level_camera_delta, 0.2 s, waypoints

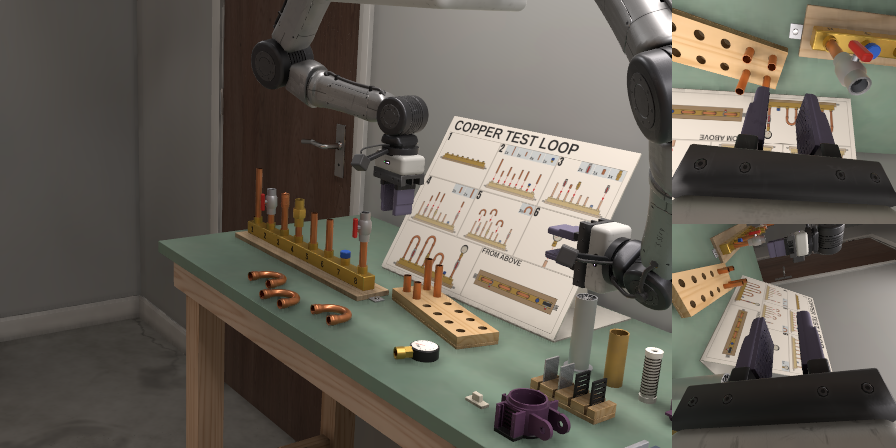R 354 353 1257, -57 1 82, 0 -100 1, 27. L 133 394 1605, 0 100 0, -50 0 87, 29. Base. Camera 586, 1 26 97, 100 -5 0

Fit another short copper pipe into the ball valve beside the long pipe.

R500500500 L530523476500507500500 B500500500
